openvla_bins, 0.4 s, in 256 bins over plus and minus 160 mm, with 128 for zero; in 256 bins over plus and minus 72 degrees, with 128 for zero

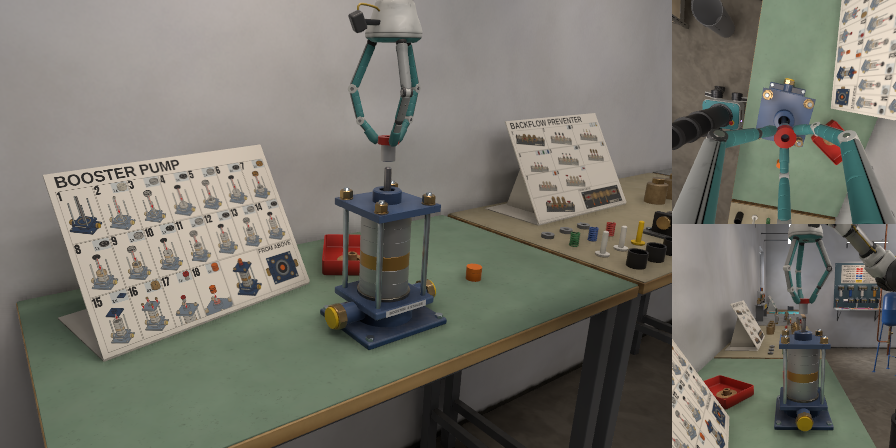R 85 -138 872, -1 95 31, -27 -30 92, 28, tips 0 -18 199, 18 12 199, -18 11 199. Camera 458, 1 -95 -31

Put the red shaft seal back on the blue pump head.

129 138 130 128 128 128 19 128 128 128 129 127 129 128 127 128
